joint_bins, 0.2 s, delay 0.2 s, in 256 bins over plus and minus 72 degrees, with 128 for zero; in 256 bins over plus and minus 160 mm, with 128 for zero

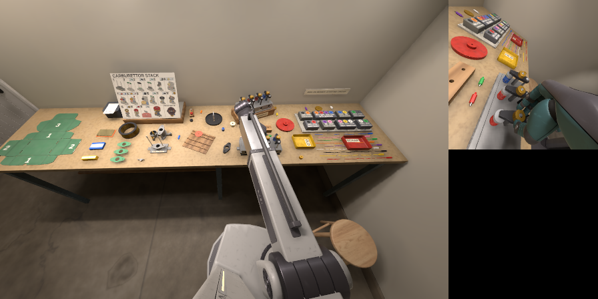R joints -28 87 182 -33 -103 114, 648 205 973, 0 0 -100, 3 -100 0, 17, tips 15 30 122, 24 62 123, 6 62 123, -7 29 64, -17 31 56. Torso joints 709. Base. Camera 22 197 1678, 54 19 -82, 34 -94 0

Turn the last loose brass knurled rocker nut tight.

128 128 125 128 129 126 53 128 127 128 128 128 128 128 129 128 128 128 127 128 128 128 128 128 128 128
